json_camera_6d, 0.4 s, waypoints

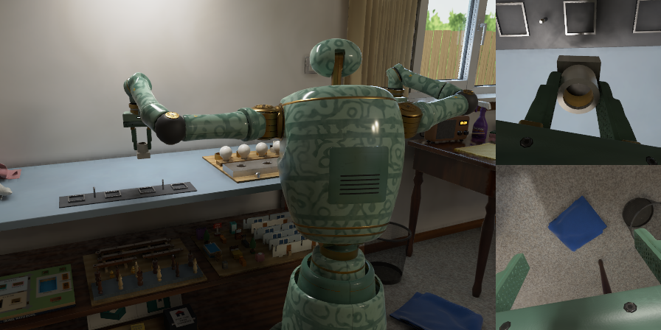R 610 -170 1826, -1 96 28, -30 -27 92, 110. L -370 -66 1513, 0 95 30, -99 4 -12, 36. Base. Camera 522, 1 -96 -28
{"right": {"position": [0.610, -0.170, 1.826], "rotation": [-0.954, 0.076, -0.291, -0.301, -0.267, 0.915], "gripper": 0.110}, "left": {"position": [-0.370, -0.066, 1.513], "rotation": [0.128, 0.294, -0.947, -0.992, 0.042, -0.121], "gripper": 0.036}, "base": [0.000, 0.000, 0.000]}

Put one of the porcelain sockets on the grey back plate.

{"right": {"position": [0.610, -0.169, 1.827], "rotation": [-0.954, 0.076, -0.292, -0.301, -0.266, 0.916], "gripper": 0.110}, "left": {"position": [-0.450, -0.030, 1.452], "rotation": [0.245, 0.287, -0.926, -0.970, 0.062, -0.237], "gripper": 0.027}, "base": [0.000, 0.000, 0.000]}
